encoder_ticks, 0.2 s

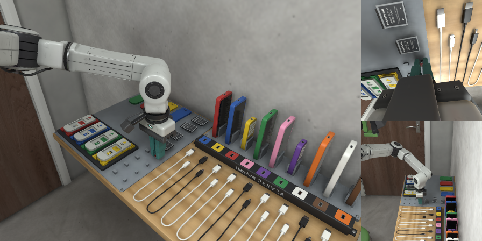R joints -57 70 104 98 -68 -80 -47, 750 16 24, 0 0 -100, 1 -100 0, 10. Torso joints 510. Base. Camera 364 -412 544, 61 54 -58, 67 -74 2
1403,2844,3236,3168,1277,1142,1513,10,510,0,0,2048

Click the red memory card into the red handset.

1382,2863,3223,3195,1259,1124,1517,7,510,0,0,2048
